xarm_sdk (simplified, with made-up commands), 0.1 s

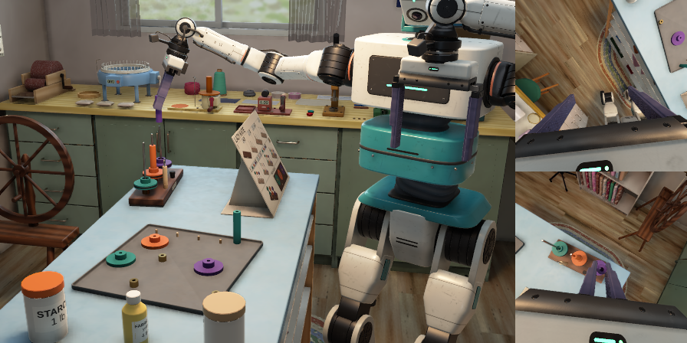R 155 -818 1005, 28 -24 -93, -65 -76 0, 18. L 410 162 1100, 0 0 -100, 0 -100 0, 128. Base. Camera 1489 536 1419, -77 -55 -32, -59 81 1
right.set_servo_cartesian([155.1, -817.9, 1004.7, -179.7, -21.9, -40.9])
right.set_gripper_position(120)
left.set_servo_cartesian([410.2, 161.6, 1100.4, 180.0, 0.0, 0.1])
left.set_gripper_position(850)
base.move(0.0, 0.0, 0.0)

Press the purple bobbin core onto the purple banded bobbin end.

right.set_servo_cartesian([155.4, -817.5, 995.7, -179.7, -21.9, -41.0])
right.set_gripper_position(0)
